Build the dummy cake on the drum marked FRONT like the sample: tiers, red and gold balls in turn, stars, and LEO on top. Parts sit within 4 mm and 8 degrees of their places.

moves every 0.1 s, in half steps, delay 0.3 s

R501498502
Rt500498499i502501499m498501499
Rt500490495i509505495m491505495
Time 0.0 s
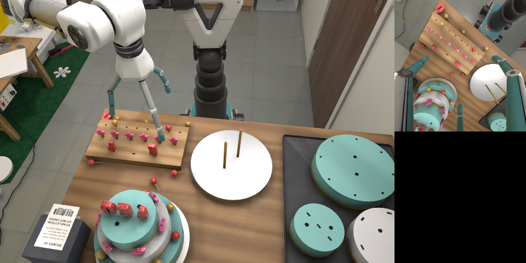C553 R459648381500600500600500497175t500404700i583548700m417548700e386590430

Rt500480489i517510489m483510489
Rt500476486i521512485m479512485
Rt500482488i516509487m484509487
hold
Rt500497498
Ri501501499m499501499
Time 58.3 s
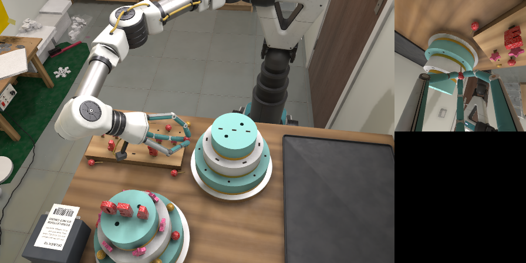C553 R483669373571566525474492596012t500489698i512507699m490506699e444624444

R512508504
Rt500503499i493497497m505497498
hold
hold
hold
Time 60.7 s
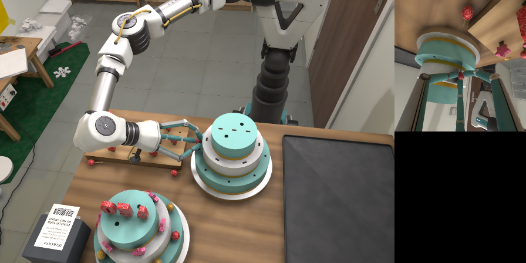C553 R491676376575559530482475595013t500488699i513507698m490506699e444629444

R502506502
R504508502504500502500
R504508502504500502500
R506508502504500504500
R504508502
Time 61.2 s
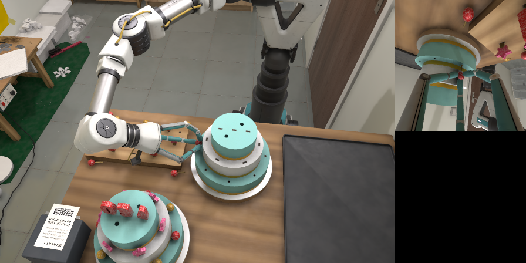C553 R491677375575559530483474595013t500488699i513507698m490506699e445630444

R504506502
R504508500502500502500
R504508500
R504506502
hold
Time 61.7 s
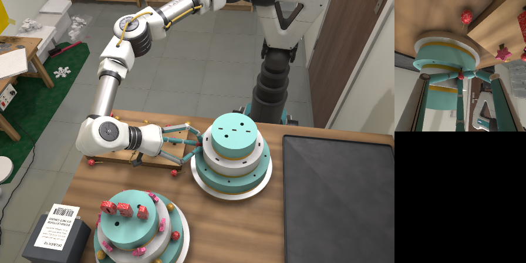C553 R491679375574560531483472594013t500488699i513507698m490506699e446630443

hold
R502498502
hold
hold
Ri495497499m504498499
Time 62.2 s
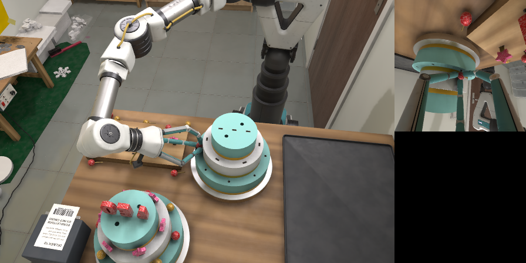C553 R491681375573560532483471594013t500488699i513507698m490506699e446631442

Rt500501500i498499500m502499500
Rt500499500i501500500m499500500
Rt500498500i501500500m499501500
Rt500498500i502501500m498501500
Rt500498500
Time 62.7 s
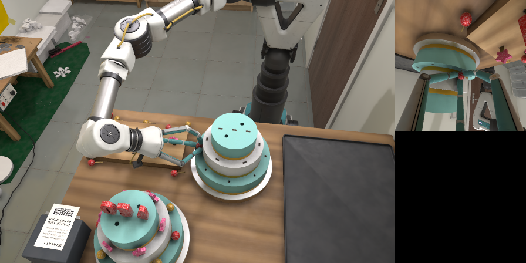C553 R491681375573560532483471594014t500488699i513508699m489506700e446631442

Rt500494500i504503500m495503500
Rm495503500
Rt500496500i502501500
hold
Rt500499500m498501500
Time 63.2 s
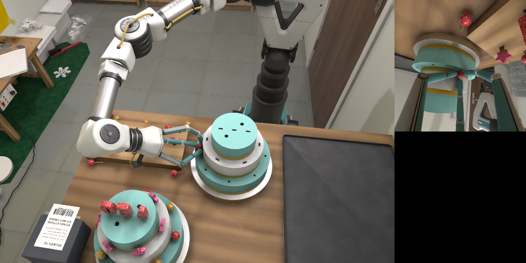C553 R491681375573560532483471594023t500482699i517510699m486508699e446631442

Ri500500501
Rm498501500
hold
R502496502
R500494500m498500501
R494488498
